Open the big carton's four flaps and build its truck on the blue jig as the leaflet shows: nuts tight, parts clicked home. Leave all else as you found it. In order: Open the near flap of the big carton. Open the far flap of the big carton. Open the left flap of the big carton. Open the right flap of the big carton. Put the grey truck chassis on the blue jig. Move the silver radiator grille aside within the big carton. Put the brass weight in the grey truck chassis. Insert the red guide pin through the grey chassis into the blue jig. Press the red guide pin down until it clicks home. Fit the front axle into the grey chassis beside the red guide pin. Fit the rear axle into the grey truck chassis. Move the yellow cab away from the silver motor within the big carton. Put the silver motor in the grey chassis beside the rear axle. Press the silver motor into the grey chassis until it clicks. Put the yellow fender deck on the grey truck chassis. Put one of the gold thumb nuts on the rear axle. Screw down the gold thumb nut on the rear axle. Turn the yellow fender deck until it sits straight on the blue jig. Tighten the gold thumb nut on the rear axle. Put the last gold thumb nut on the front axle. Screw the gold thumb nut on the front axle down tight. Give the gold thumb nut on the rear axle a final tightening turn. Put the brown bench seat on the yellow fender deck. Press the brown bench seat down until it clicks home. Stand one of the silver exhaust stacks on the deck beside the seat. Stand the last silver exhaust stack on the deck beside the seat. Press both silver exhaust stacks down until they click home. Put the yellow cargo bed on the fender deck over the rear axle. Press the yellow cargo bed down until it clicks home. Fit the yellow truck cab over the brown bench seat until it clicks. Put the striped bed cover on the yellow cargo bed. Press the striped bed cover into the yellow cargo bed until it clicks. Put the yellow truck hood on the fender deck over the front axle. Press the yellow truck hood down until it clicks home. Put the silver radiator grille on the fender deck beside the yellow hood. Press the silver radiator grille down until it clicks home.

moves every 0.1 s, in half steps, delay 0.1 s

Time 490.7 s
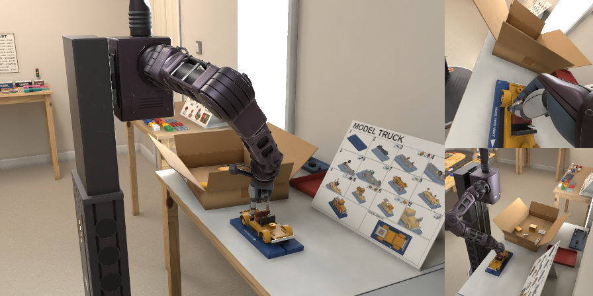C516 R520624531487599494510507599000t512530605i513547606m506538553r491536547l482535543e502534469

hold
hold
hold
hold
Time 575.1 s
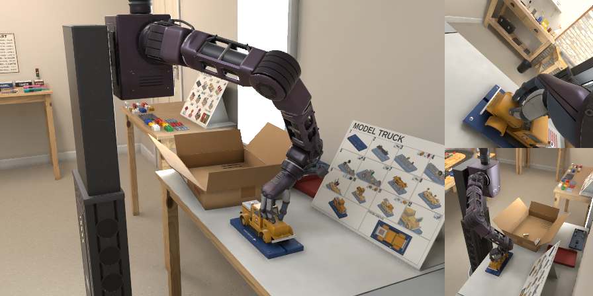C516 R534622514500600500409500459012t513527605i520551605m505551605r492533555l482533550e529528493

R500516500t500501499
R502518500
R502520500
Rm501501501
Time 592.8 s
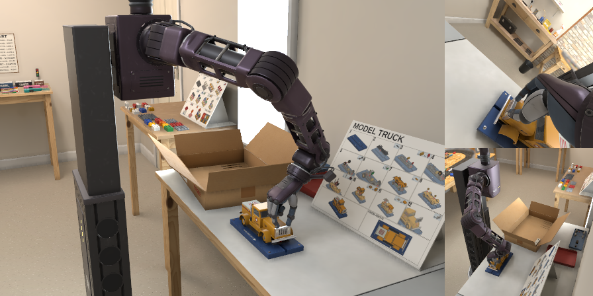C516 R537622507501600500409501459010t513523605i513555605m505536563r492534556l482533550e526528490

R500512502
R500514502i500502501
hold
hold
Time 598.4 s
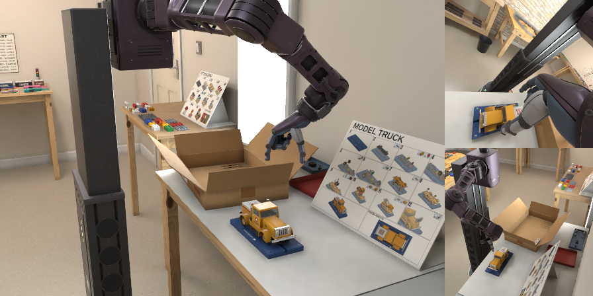C516 R537580507500600500404500528049t512498605i512581605m505536563r492534556l482533550e515497476

done
